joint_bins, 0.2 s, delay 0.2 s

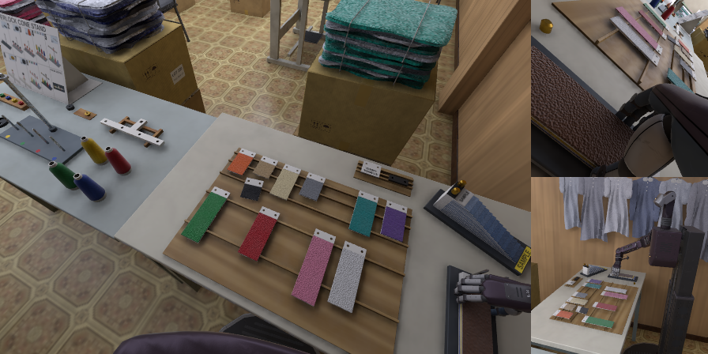R joints 12 70 -37 65 119 -71 -111, 330 -431 811, -2 0 -100, 15 99 -1, 55, tips 13 4 104, 18 72 105, 4 72 105, -12 72 102, -23 68 92. Torso joints 725. Base. Head 15 54. Camera 120 16 1437, 56 16 -81, 26 -96 0

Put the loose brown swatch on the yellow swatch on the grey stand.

121 137 130 152 130 140 143 249 128 123 128 128 134 128 128 134 128 129 133 128 128 136 126 128 128 128 128 128 128
